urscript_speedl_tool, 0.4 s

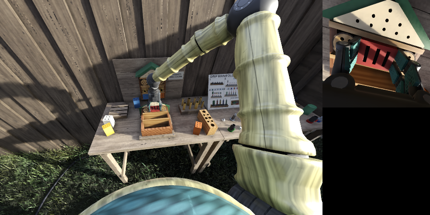R -50 557 614, -1 100 -1, 99 1 12, 70. Base. Camera 669, 0 67 74, 100 0 0

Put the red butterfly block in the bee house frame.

speedl(in_tool([-0.001, -0.002, 0.000, 0.00, 0.00, 0.00]), a=5)
rq_move(60)
set_base([0.000, 0.000, 0.000])
